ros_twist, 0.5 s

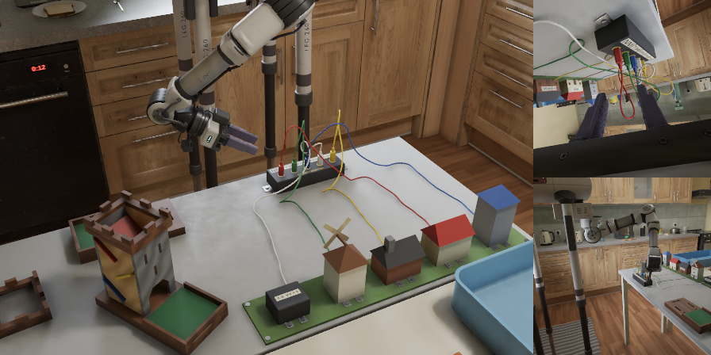R 542 -173 128, 29 83 -47, -94 33 0, 40. Base. Camera 1677 -572 843, -77 30 -56, 37 93 -2

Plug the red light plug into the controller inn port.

finished: true
